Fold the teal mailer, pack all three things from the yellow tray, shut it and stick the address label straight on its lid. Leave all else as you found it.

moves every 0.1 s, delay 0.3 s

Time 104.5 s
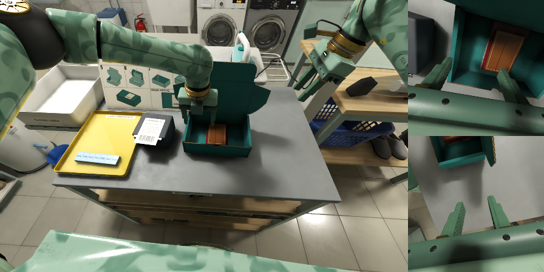C553 R566579347475597502510500600041e606552284 L485607344501600501600499492080e424524315 E506553

L434499489499516501496
L438500486499525501500
L444500484500531501496
L449500483500534501500
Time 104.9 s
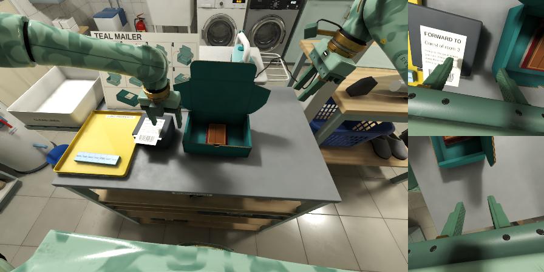C553 R566578347475597502510500600041e605552284 L458606341500600500598500479073e399524307 E506553

L452501483500536501496
L454502483499536501500
L455502484499536501496
L455502484500536501500
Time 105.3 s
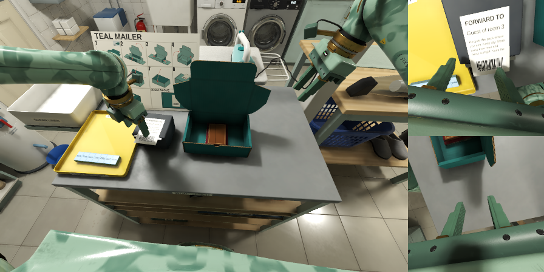C553 R566578347475597502510500600041e605552284 L436606334501600501577500436065e380528293 E506553

L455503484500536501496
L456503484500535501500
L457506485500534501497
L463520487500530500500
